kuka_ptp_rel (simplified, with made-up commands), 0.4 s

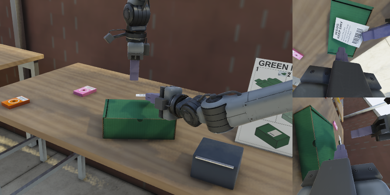R joints -8 20 -54 88 30 8 -68, 414 -22 149, 90 41 -17, 20 -3 98, 0. L joints 82 4 -117 72 -62 1 62, 494 22 192, 0 0 -100, -99 13 0, 0. Torso joints 630. Base. Camera -460 188 525, 90 -20 -39, -20 -98 5

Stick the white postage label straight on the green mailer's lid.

R: PTP_REL {A1 0.51, A2 -0.18, A3 -0.07, A4 -0.45, A5 -0.61, A6 -0.17, A7 0.03}
R: GRIP(0.0)
L: PTP_REL {A1 0.06, A2 -0.68, A3 0.02, A4 -0.83, A5 -0.18, A6 0.44, A7 -0.47}
L: GRIP(0.1)
